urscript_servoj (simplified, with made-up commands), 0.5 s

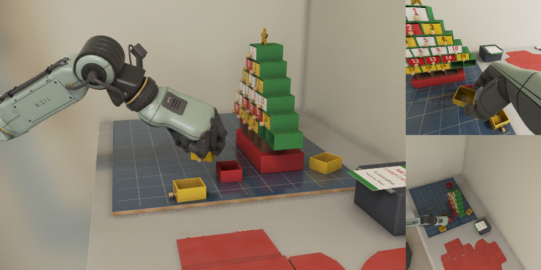R joints 31 12 106 25 -76 17, 635 -174 82, 30 46 -84, 83 -55 -1, 22, tips 19 28 149, 20 86 150, 8 52 78, -13 50 70. Torso joints 636. Base. Camera 461 -938 363, 22 93 -31, 97 -23 -1
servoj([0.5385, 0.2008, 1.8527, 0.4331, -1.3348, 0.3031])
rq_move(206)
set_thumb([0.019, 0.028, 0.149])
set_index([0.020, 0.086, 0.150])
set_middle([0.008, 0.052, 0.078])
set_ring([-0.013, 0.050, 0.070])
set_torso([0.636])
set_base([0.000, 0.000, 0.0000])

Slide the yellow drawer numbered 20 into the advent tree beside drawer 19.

servoj([0.2839, 0.1192, 1.9530, -0.1364, -1.1971, 1.0590])
rq_move(239)
set_thumb([0.020, 0.039, 0.147])
set_index([0.021, 0.077, 0.148])
set_middle([0.008, 0.053, 0.076])
set_ring([-0.014, 0.052, 0.067])
